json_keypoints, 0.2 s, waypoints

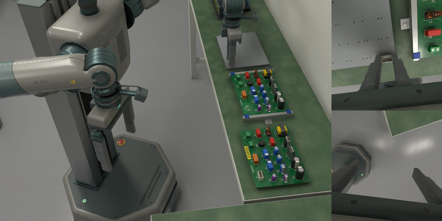R 386 -462 267, 0 0 -100, 0 -100 0, 128. L 492 284 40, 0 0 -100, 45 -89 0, 25. Base. Camera 805 -1031 1039, -32 65 -69, 93 37 -7
{"right": {"points": [386.4, -462.0, 386.9, 386.1, -387.8, 267.0, 386.2, -535.8, 266.8]}, "left": {"points": [492.0, 283.8, 160.2, 502.0, 263.7, 40.2, 481.7, 303.9, 40.3]}, "base": [0.0, 0.0, 0.000]}

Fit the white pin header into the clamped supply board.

{"right": {"points": [386.4, -462.2, 386.8, 386.2, -388.0, 266.9, 386.4, -536.0, 266.6]}, "left": {"points": [506.8, 256.4, 189.5, 511.3, 247.4, 69.5, 502.3, 265.2, 69.5]}, "base": [-0.1, 0.0, 0.000]}
